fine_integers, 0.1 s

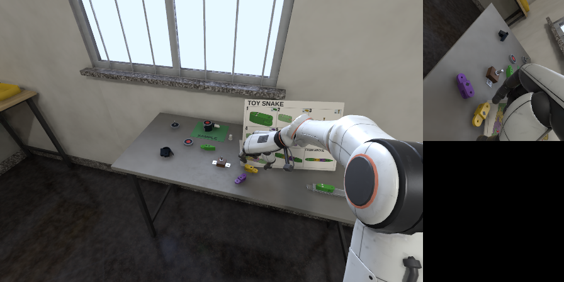R 663 233 56, 30 -2 -95, 6 100 0, 46, tips 21 20 176, 21 113 178, 9 62 105, -14 57 94, -31 55 85. Base. Camera 22 188 678, 73 28 -63, 36 -93 0
66265,23251,5647,810,28347,-114,4642,2142,1991,17626,2117,11340,17810,861,6186,10534,-1396,5711,9354,-3054,5549,8469,0,0,0

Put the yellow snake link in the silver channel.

66215,23683,5233,811,28348,-114,4612,2136,1980,17624,2138,11334,17831,837,6195,10472,-1399,5714,9314,-3008,5531,8436,6,-9,0
